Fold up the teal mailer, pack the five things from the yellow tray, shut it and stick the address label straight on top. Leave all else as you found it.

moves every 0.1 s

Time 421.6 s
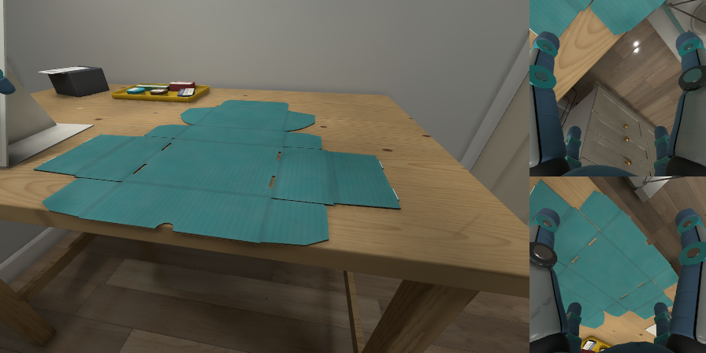C533 R498491297501600499401501514126t500427623i572500623m500572623r428500623e567453289 L422513300501600500599499485126t500573623i573500623m500427623r427500623e360466263 E509533

hold
hold
L500499501
hold
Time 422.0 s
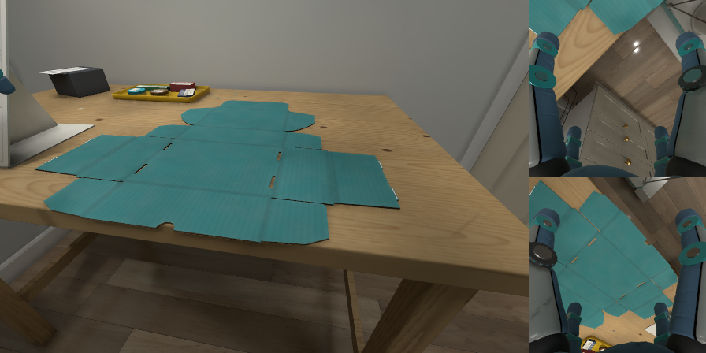C533 R498491297501600499401501514126t500427623i572500623m500572623r428500623e567453289 L422513300501600500599499485126t500573623i573500623m500427623r427500623e360466263 E509533

hold
hold
B500500500
R499499500
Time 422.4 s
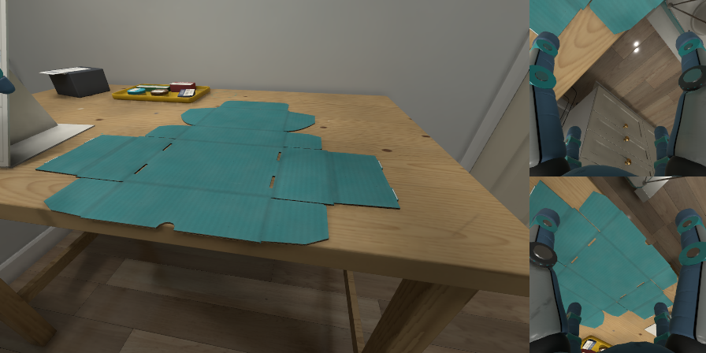C533 R498491297501600499401501514126t500427623i572500623m500572623r428500623e567453289 L422513301501600500599499485126t500573623i573500623m500427623r427500623e360466263 E509533

R498500503502502501500
R496501508504503503500
R495503513505505505500
R493503518506506506500
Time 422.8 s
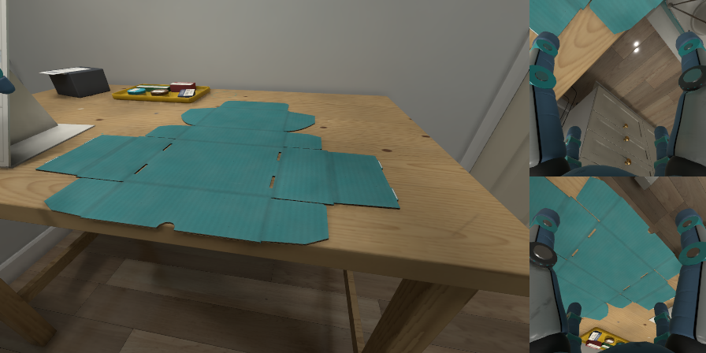C533 R496492302496600505402495519126t500427623i572500623m500572623r428500623e568454290 L422513300501600500599499485126t500573623i573500623m500427623r427500623e360466263 E509533

R491504523508508508500
R490504528510509509500
R490503533512510511500
R490502537514510512500
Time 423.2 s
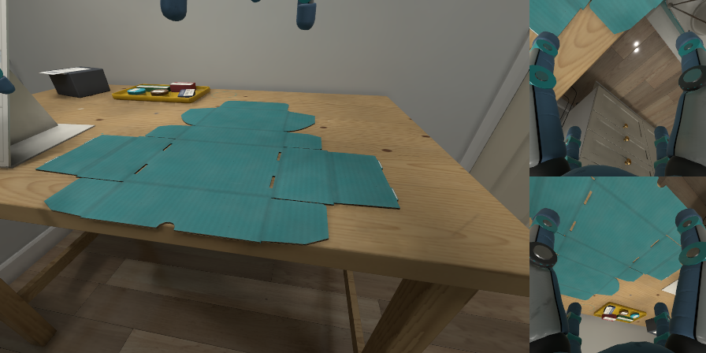C533 R491494315483596522407477530126t500427623i572500623m500572623r428500623e569457290 L422513300501600500599499485126t500573623i573500623m500427623r427500623e360466263 E509533

R491500541516510513500
R492498544518509514500
R493495547519509515500e509507500
R494492548520508515500
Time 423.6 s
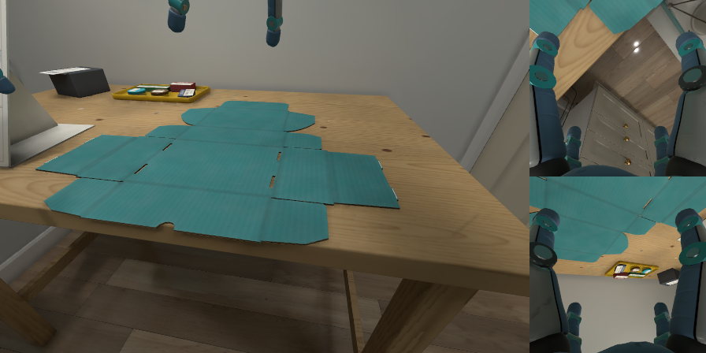C533 R487493336469582548420450533126t500427623i572500623m500572623r428500623e572460290 L422513300501600500599499485126t500573623i573500623m500427623r427500623e360466263 E509533

R496488548522506515500
R498486546524504515500e509512500
R500484542524502515500e509512500
R500482537525499513500e510513499
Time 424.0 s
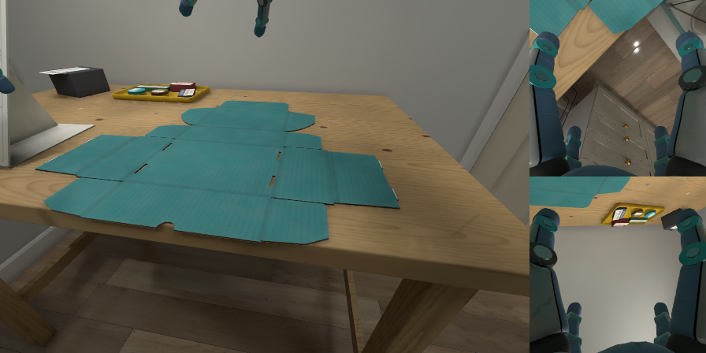C533 R486487356457553573435426515126t500427623i572500623m500572623r428500623e575465290 L422513300501600500599499485126t500573623i573500623m500427623r427500623e360466263 E509533

R500483531525495511500e510514499
R499483524525492509500e511514498
R498486516524489506500e510514498
R494489506524485503500e509513498
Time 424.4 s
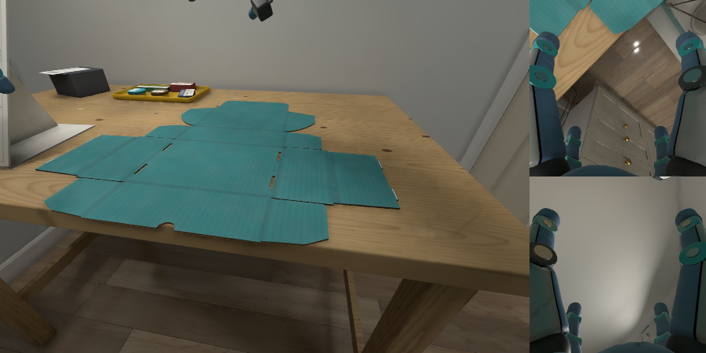C533 R484480365442519579444420478126t500427623i572500623m500572623r428500623e579470290 L422513301501600500599499485126t500573623i573500623m500427623r427500623e360466263 E509533

R492494498524483499500e508512498
R490498490523480494500e506510499
R487503482522478489500e507508498
R486508476522477484500e505505499
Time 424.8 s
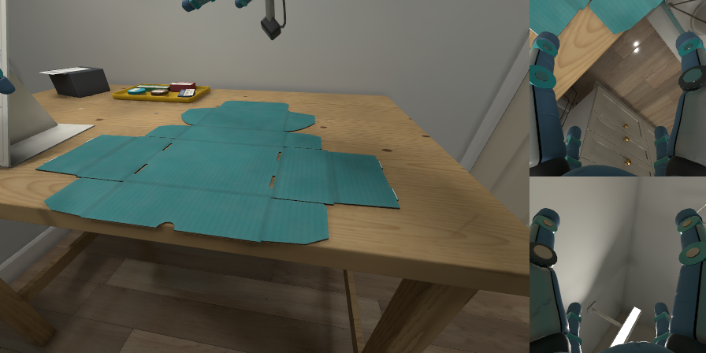C533 R479480360421503561450439438126t500427623i572500623m500572623r428500623e582474289 L422513300501600500599499485126t500573623i573500623m500427623r427500623e360466263 E509533

R486514471523476480500
R488518470523476477500e503499499
R492523470523476474500e500496501
R496530471524476469500e501493500
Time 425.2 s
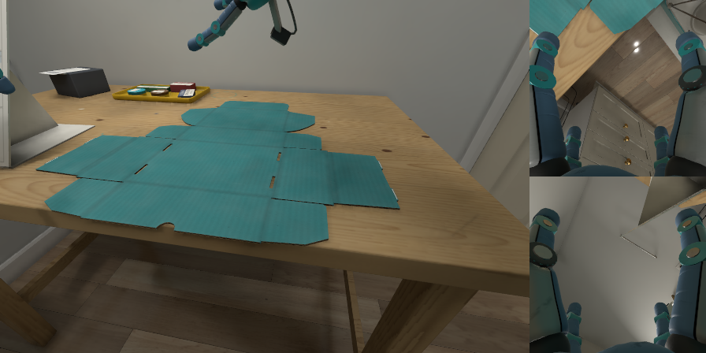C533 R475490347407518533464482408126t500427623i572500623m500572623r428500623e584474289 L422513301501600500599499485126t500573623i573500623m500427623r427500623e360466263 E509533

R502532475524478469500e501492500
R509531482522480469500e500491500
R515531488521482468500e498490501
R521530494519485468500e498490501
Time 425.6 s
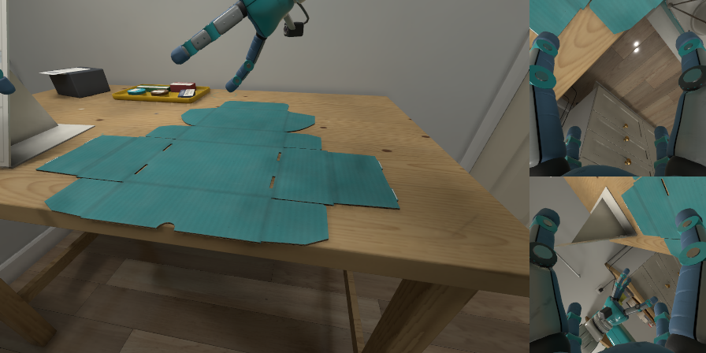C533 R480505340416551518494523403126t500427623i572500623m500572623r428500623e584470289 L422513300501600500599499485126t500573623i573500623m500427623r427500623e360466263 E509533

R526528500518487469500e498490501
R531524505517489469500e498491501
R533519509516491470500e499491500
R534514512514494473500e498492501
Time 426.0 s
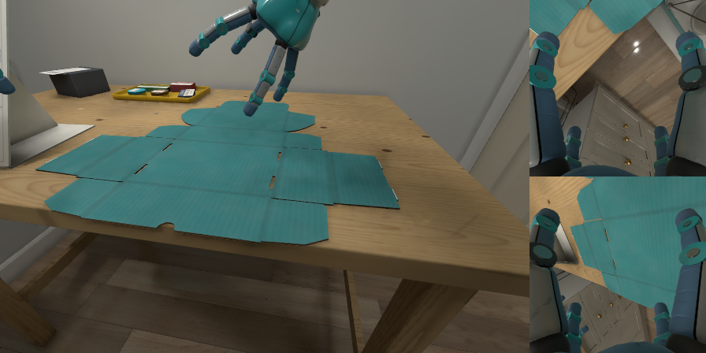C533 R494516343442578523523543413126t500427623i572500623m500572623r428500623e583466289 L422513300501600500599499485126t500573623i573500623m500427623r427500623e360466263 E509533

R534510513513496475500e500492500
R533506514511497476500e500493499
R530501514510497478500e498494500
R526498512509498481500e498494500
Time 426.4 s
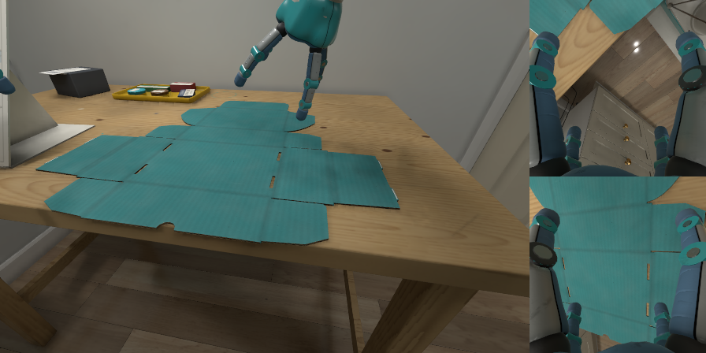C533 R508518350469588535543546422126t500427623i572500623m500572623r428500623e583463289 L422513300501600500599499485126t500573623i573500623m500427623r427500623e360466263 E509533

R524497511508500484500e499495500
R520495510507500487500e499495500
R516496507505500490500e500498500
R512496505504500492500e500500500
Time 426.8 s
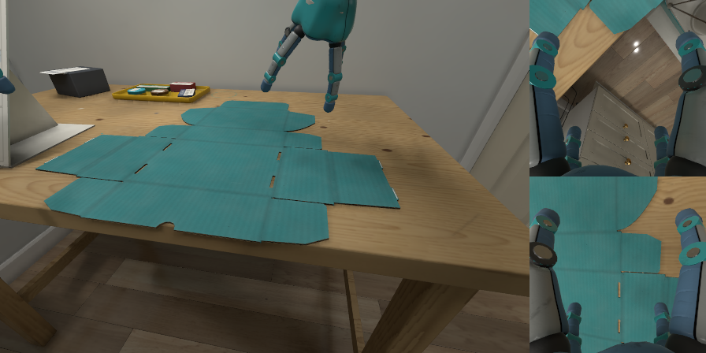C533 R517517354485589543551544426126t500427623i572500623m500572623r428500623e583461289 L422513300501600500599499485126t500573623i573500623m500427623r427500623e360466263 E509533

R508497503502500495500
R503498501501500498500
hold
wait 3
R500498499
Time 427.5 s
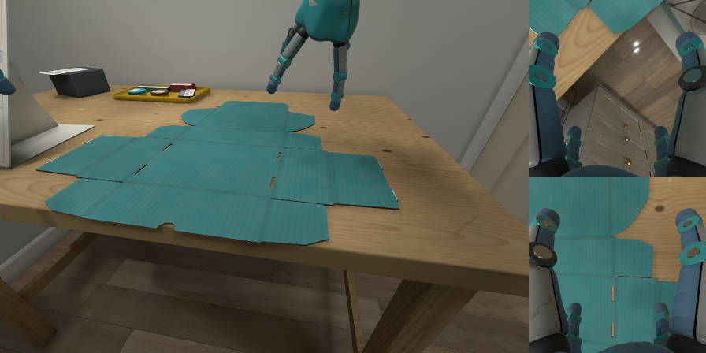C533 R518517355487589544552544427126t500427623i572500623m500572623r428500623e583461289 L422513300501600500599499485126t500573623i573500623m500427623r427500623e360466263 E509533

R500497498
hold
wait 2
L500499500
L503500504500498498500
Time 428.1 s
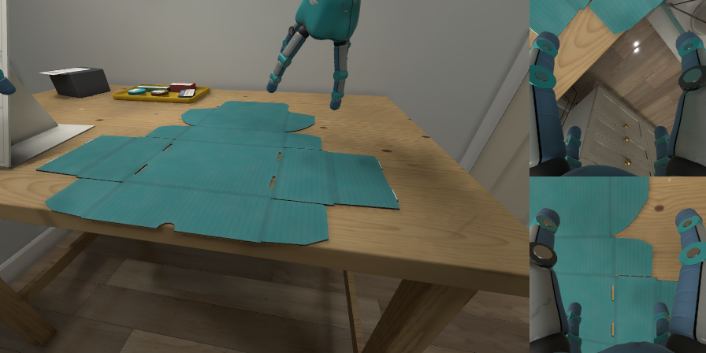C533 R518517354487589544552544427126t500427623i572500623m500572623r428500623e583461289 L422513301501600500599499485126t500573623i573500623m500427623r427500623e360466263 E509533

L507501511501494496500e502503505
L512503520502491493500e505503510
L517505529502487491500e507503515
L521507536502484490500e510504519
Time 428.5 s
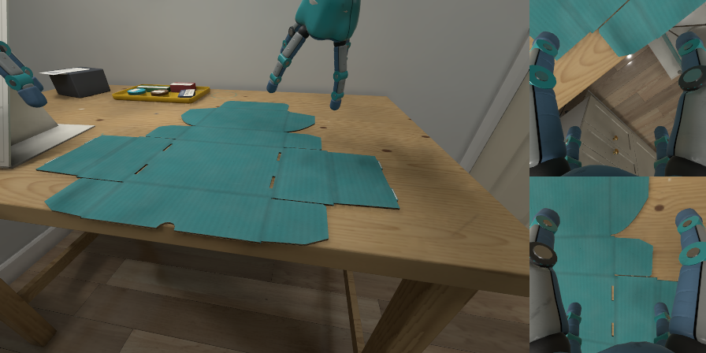C533 R518516354487589544552544427126t500427623i572500623m500572623r428500623e583461289 L427515309510599502600490498126t500573623i573500623m500427623r427500623e362467267 E509533

L524508543503482489500e514504523
L525509547504480489500e516502524
L524510550504480489500e519500526
L522509553505480491500e519496525
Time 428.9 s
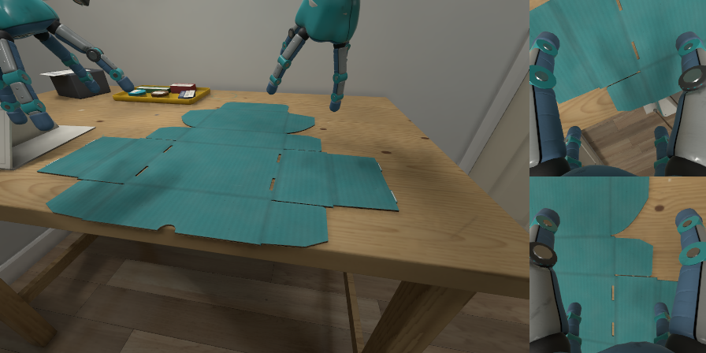C533 R518517355487589545552544427126t500427623i572500623m500572623r428500623e583461289 L437520330524597511593474525126t500573623i573500623m500427623r427500623e368469278 E509533

L520508553506480492500e520494524
L517505551507481494500e523491524
L513503547507483495500e520490520
L509500543508486496500e519487517
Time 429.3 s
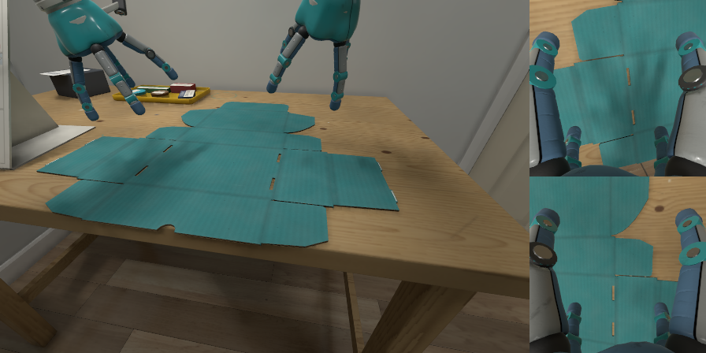C533 R518516355487589545552544427126t500427623i572500623m500572623r428500623e583461289 L444522352527593526581463546126t500573623i573500623m500427623r427500623e378465288 E509533

L505499536507488497500e517489515
L504494529507491498500e513491510
L501497518505494499500e508497507
L500497510503497500500e504498504
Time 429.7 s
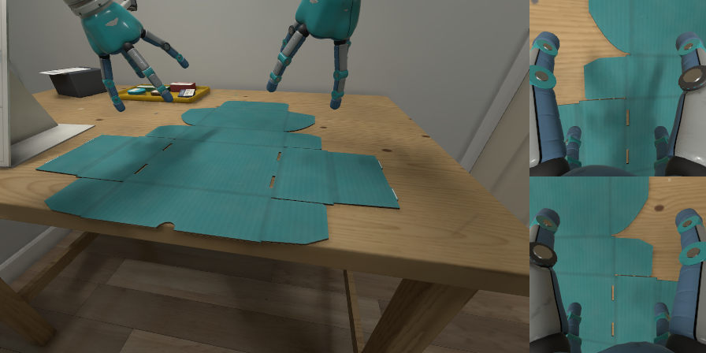C533 R518516354487589544552544427126t500427623i572500623m500572623r428500623e583461289 L446521365526589538573456553126t500573623i573500623m500427623r427500623e383462293 E509533

L500498503e501499502
Le501499500
hold
hold
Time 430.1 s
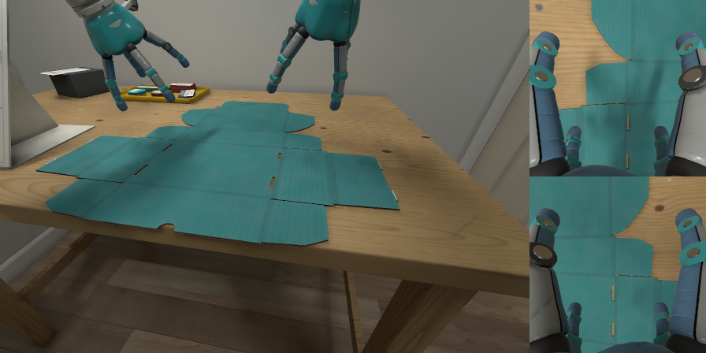C533 R518517354487589544552544427126t500427623i572500623m500572623r428500623e583461289 L446522366525589539572456553126t500573623i573500623m500427623r427500623e384461293 E509533

hold
hold
L500497498
hold
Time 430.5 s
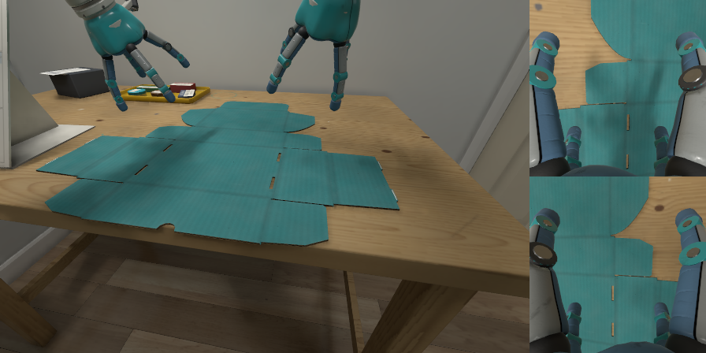C533 R518517354487589544552544427126t500427623i572500623m500572623r428500623e583461289 L446522366525589539572456553126t500573623i573500623m500427623r427500623e384461293 E509533

hold
hold
R502508503 L499505505
R504519508 L498512510
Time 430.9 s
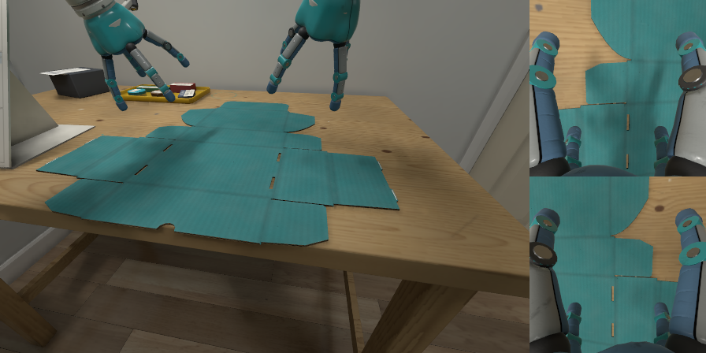C533 R519518355487589545552544427126t500427623i572500623m500572623r428500623e583462289 L446522367525589539572456553126t500573623i573500623m500427623r427500623e384462294 E509533

R506529512500501499500 L497519514
R507532513 L497522515500499500500
R506528511 L498520511
R506520508 L499515507
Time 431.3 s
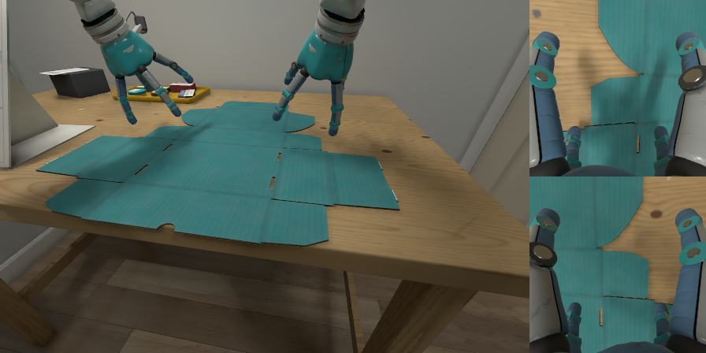C533 R521531360489589544552543426126t500427623i572500623m500572623r428500623e580470289 L445531373525589539572456554126t500573623i573500623m500427623r427500623e388467297 E509533

R503510503 L499507503
L500501500
L500498499
hold
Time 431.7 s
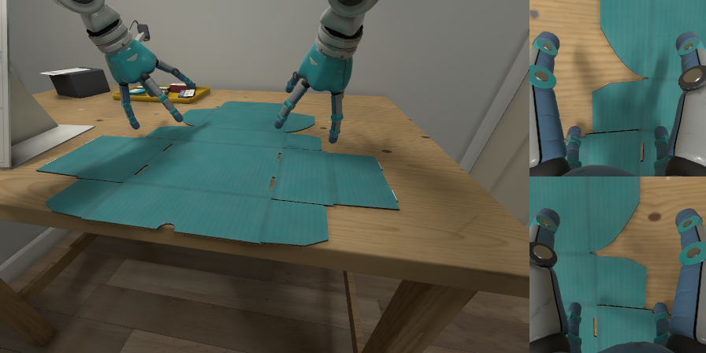C533 R522534361489589545552544427126t500427623i572500623m500572623r428500623e580472289 L445534374525589539572456554126t500573623i573500623m500427623r427500623e388469297 E509533

R500499500 L500500499
R499506499 L502506496
R499513497 L505513493
R499515497 L504514494
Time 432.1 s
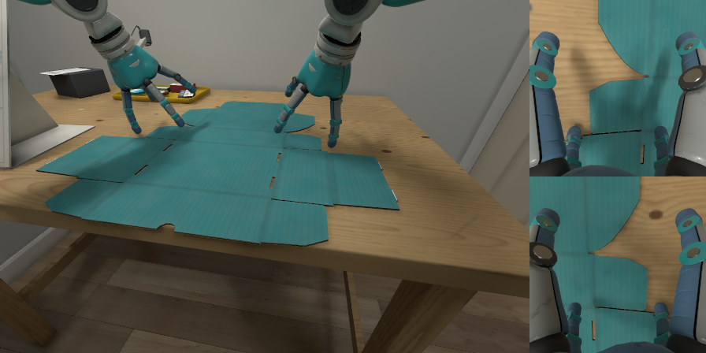C533 R522537361489589545552544427126t500427623i572500623m500572623r428500623e580474289 L446537373525589539572456554126t500573623i573500623m500427623r427500623e389470297 E509533

R498511498 L502511496
R498510498500499500500 L502511497
L502511497499500498500
hold
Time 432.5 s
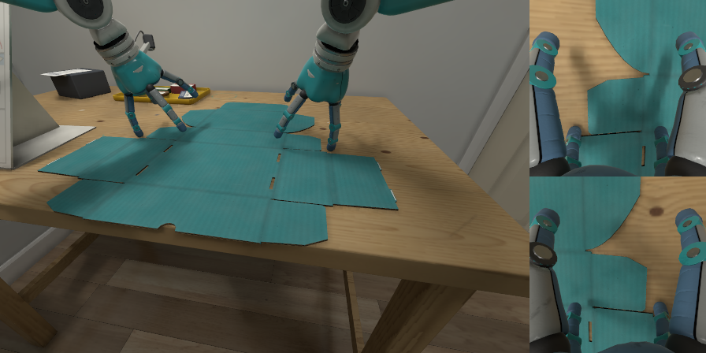C533 R522538361489589544554542427126t500427623i572500623m500571624r428500623e578474290 L446538373524589539573457553126t500573623i573500623m500428623r427500623e389471298 E509533

Rm500502499
R499509499m500503499 L502510497
R501506495 L508507493
R506503490502501503500m500504499 L517505488m500499500
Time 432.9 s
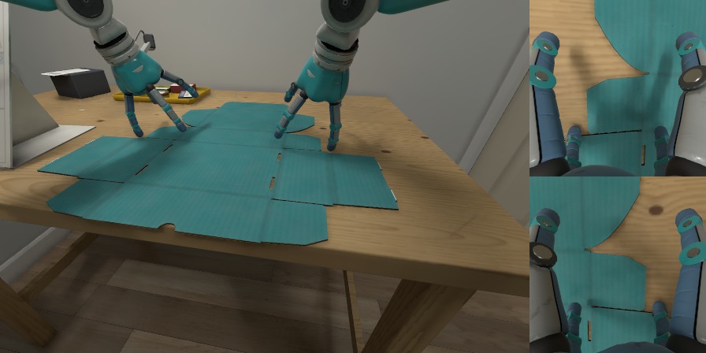C533 R522538360490590543554542427126t500427623i572500623m500569624r428500623e579474290 L447537372523589539574458553126t500573623i573500623m500428623r427500623e389471298 E509533

R518503487 L528504485
R532503487m500510497 L536504485
R539503487m500512496 L540504485e517502510
R540504487m500512495 L541504486m500505502
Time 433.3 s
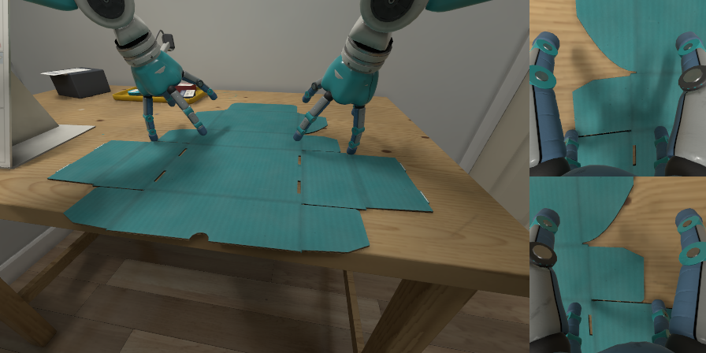C533 R532538355488589545553544427126t500427623i572500623m500569625r428500623e593472287 L460537366524589538573458553126t500573623i573500623m500422621r427500623e394470301 E509533

R540504487m500511495 L540504486m500508503
R541504487 L540504486m500510504
R540504487m500510495e534495482 L540504486m500511505
R540504487m500509495 L541503486m500512505
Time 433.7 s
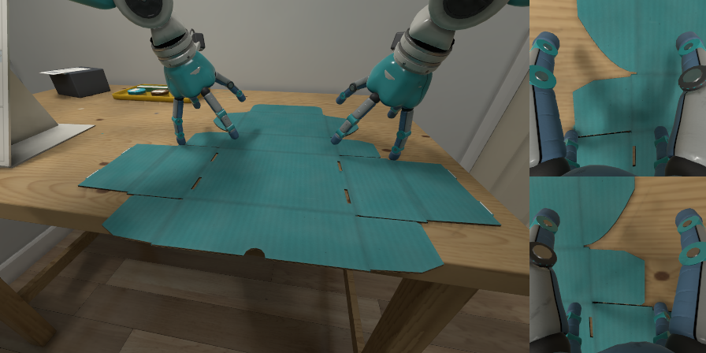C533 R548537350488589545552544427126t500427623i572500623m500572623r428500623e607470281 L476537361524589538573458553126t500573623i573500623m500422621r427500623e403470305 E509533

R540504487 L541504486m500512505
R539503487 L539502487m500512505
R532497491 L529497491m500512505
R524490496m500505498 L518490497m500511504
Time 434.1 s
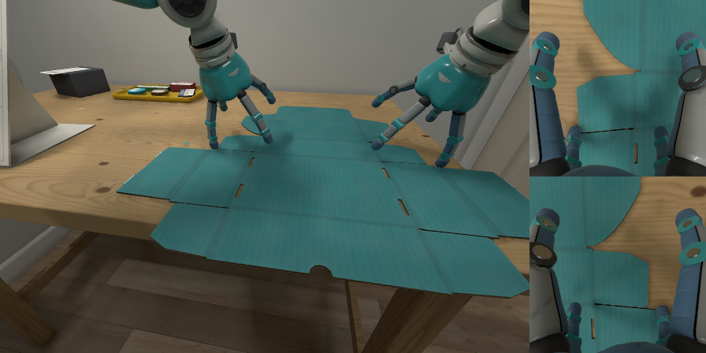C533 R563537345488589544552543426126t500427623i572500623m500578620r428500623e618468273 L490536356524589538573458554126t500573623i573500623m500430624r427500623e413471308 E509533

R514481500m500500501 L506481502
R508477501m500494503 L499478503m500498499
R504484501m500493503 L498484502m500493497
Lm500492497
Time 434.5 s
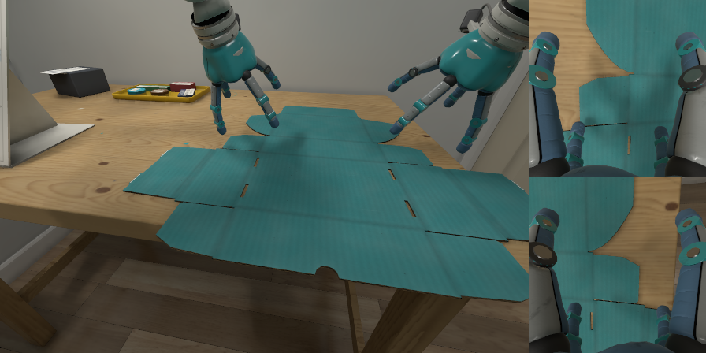C533 R568530346488589545552544427126t500427623i572500623m500576622r428500623e621465270 L492530357525589539572456554126t500573623i573500623m500433625r427500623e413468308 E509533

Rm500497501
hold
R498498499t500504500i496500500m500494501r504500500 L500499497t500496500i496500500m500504500r504500500
R490497500497498504500t500512500i488500500m500487501r512500500 L501499487500500501500t500488500i488500500m500512500r512500500
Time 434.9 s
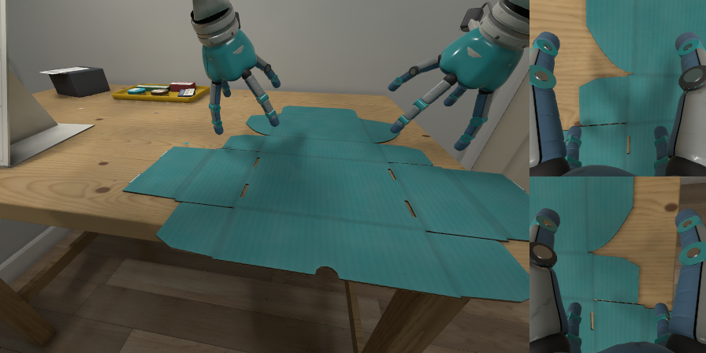C533 R568530346488589545552544427126t500428623i571500623m500572623r429500623e621465270 L492529357526589539572456554126t500572623i572500623m500429623r428500623e413468308 E509533

R479496502493496509500t500512500m500488500 L501499474500500503500t500488500i488500500r512500500e497492499
R468494503489495513500t500510499i490500499m500489499r510500499 L503498461500500504500t500490499i489500499m500510499r511500499
R461492503487494516500t500506499i490500499m500490499r510500499 L504497453500500504500t500494500i489500500m500510500r511500500
R458492503485493518500t500505500i489500500m500488500r511500500 L504498450500500504500t500495500i489500500m500511500r511500500
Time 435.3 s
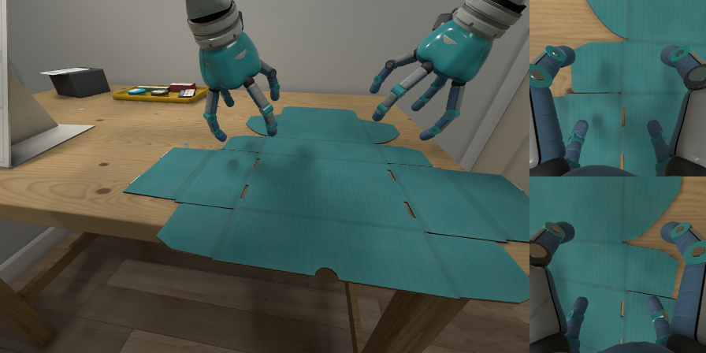C533 R555529347469590530550542424101t500442623i557500623m500556623r443500623e615468275 L493530342521590539574459554101t500558623i557500623m500443623r443500623e412466308 E509533

R458495503485493518500t500505500i488500500m500487500r512500500 L504498449500500505500t500495500i488500500m500512500r512500500
R466506502488494514500t500506500i488500500m500489500r512500500 L505498448500500505500t500494500i489500500m500511500r511500500
R477516501492496510500t500507500i495500500m500495500r505500500 L505498448499501504500t500493500i495500500m500504500r505500500e515496503
R489521500496498505500t500508500i495500500m500496500r505500500 L505498449499501504500t500492500i495500500m500505500r505500500
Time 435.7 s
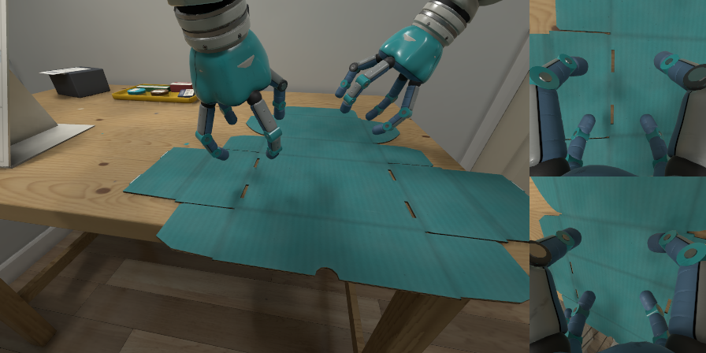C533 R540531348449586510548538421081t500449623i545500623m500544623r455500623e605476281 L495529320516591538576464553082t500551623i545500623m500455623r456500623e416464309 E509533

R496519500t500509500 L505498448499500505500t500491500
R500511499t500501500i493500499m500493499r507500499 L505497448500500505500t500499500i493500499m500507499r507500499
Rt500511499i478500496m500479496r522500496 L505499449500500505500t500489498i479500495m500522495r521500495
R500499499t500503500i496500500m500496500r504500500 L504505453499500504500t500497500i496500500m500504500r504500500
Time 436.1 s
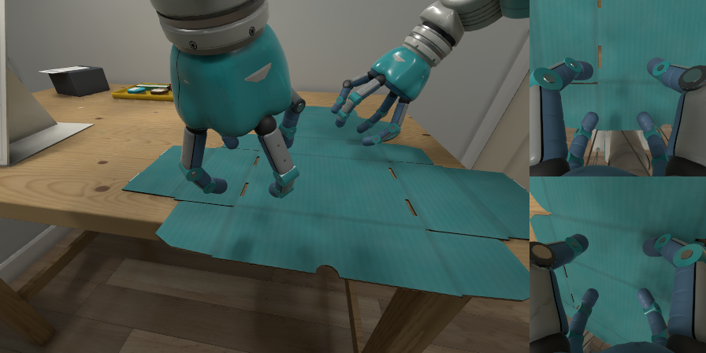C533 R539536348448585509548538421066t500456623i536500622m500536622r464500622e603479282 L497528299510592538579470553066t500543623i536500622m500464622r464500622e429464310 E509533

Ri506500501m500506501r494500501 L503513458499500504500i506500501m500495501r494500501e534511499
Rr489500502 L502524472m500489502e526516498
L501531485e514522498
Ri503500500 L500532494
